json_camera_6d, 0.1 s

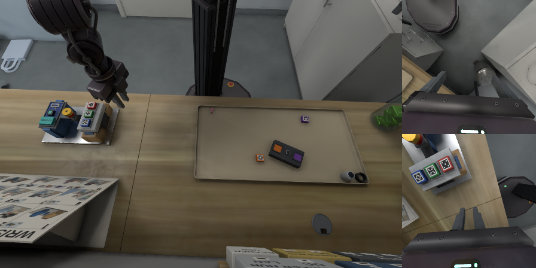R -252 -106 585, 0 42 91, 34 -85 40, 18. L 710 -451 627, 0 42 91, 79 -55 26, 110. Base. Camera 1353, 0 -42 -91
{"right": {"position": [-0.252, -0.106, 0.585], "rotation": [-0.940, -0.310, 0.142, 0.341, -0.853, 0.396], "gripper": 0.018}, "left": {"position": [0.710, -0.451, 0.627], "rotation": [-0.608, -0.723, 0.329, 0.794, -0.551, 0.257], "gripper": 0.110}, "base": [0.000, 0.000, 0.000]}

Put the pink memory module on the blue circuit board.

{"right": {"position": [-0.229, -0.106, 0.589], "rotation": [-0.982, -0.173, 0.078, 0.189, -0.891, 0.412], "gripper": 0.018}, "left": {"position": [0.710, -0.451, 0.627], "rotation": [-0.608, -0.723, 0.330, 0.794, -0.550, 0.258], "gripper": 0.110}, "base": [0.000, 0.000, 0.000]}
